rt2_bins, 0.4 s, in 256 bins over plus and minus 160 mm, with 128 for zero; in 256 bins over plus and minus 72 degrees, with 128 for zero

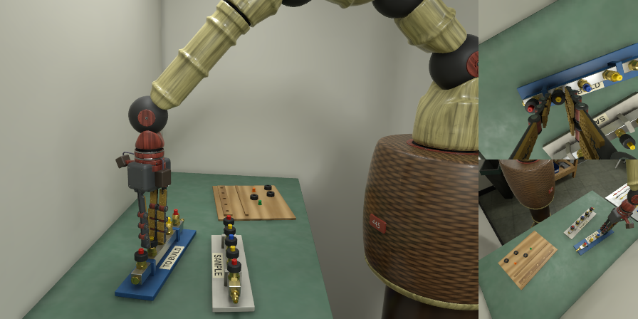R 725 -100 934, 0 0 -100, -68 -73 0, 27. Base. Camera 771 769 1333, -27 -93 -24, -96 27 3

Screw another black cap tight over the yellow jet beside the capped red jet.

0 128 128 128 128 128 44 213 128 128 128
